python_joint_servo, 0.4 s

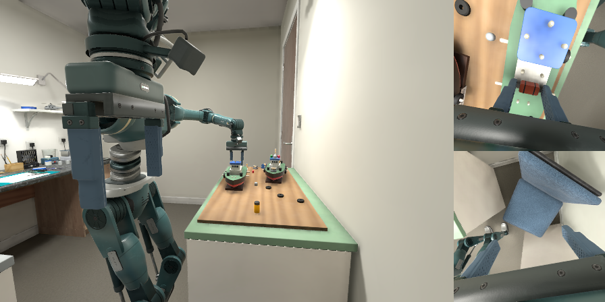R joints 138 15 122 86 32 61 109, 355 -579 264, 0 0 -100, 0 -100 0, 110. L joints 87 65 -98 112 -95 80 -44, 414 299 117, 0 0 -100, -100 1 0, 44. Torso joints 463. Base. Camera 502 -806 330, -13 98 -13, 99 13 0
right.servo_j([2.409, 0.264, 2.137, 1.508, 0.552, 1.073, 1.907])
right.gripper.move(0.110)
left.servo_j([1.512, 1.137, -1.709, 1.947, -1.664, 1.398, -0.759])
left.gripper.move(0.044)
torso.move(0.463)
base.move(0.000, 0.000, 0.000)

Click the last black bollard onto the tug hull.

right.servo_j([2.407, 0.264, 2.139, 1.512, 0.554, 1.067, 1.906])
left.servo_j([1.566, 1.243, -1.709, 1.919, -1.618, 1.433, -0.899])
left.gripper.move(0.032)
torso.move(0.465)
